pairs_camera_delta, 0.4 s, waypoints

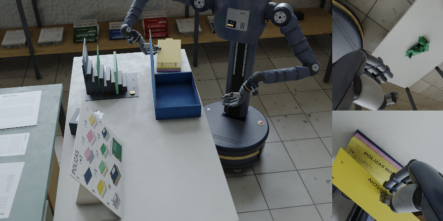R -41 -365 2332, 100 5 4, -6 78 62, 0, tips 16 43 124, 22 55 126, 5 53 125, -12 50 122, -28 50 109. L 322 -56 2171, -97 12 21, -22 -78 -59, 24, tips 15 -28 124, 21 -66 125, 4 -66 125, -12 -67 122, -28 -69 109. Base. Camera 2046, -2 -78 -62

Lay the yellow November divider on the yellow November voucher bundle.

R: position x=-2 y=+4 z=+3 rotation rx=-0.1 ry=+0.1 rz=+0.0 thumb thumb_x=-2 thumb_y=+26 thumb_z=-13 index index_x=-3 index_y=-23 index_z=-12 middle middle_x=+0 middle_y=-5 middle_z=-2 ring ring_x=+1 ring_y=-5 ring_z=-2 little little_x=+0 little_y=+0 little_z=+0 | L: position x=+0 y=+0 z=+0 rotation rx=-0.1 ry=+0.2 rz=+0.4 grip=+1 thumb thumb_x=+0 thumb_y=+0 thumb_z=+0 index index_x=+0 index_y=+0 index_z=+0 middle middle_x=+0 middle_y=+0 middle_z=+0 ring ring_x=+0 ring_y=+0 ring_z=+0 little little_x=+0 little_y=+0 little_z=+0 | base forward=+0 left=+0 turn_left=+0.0
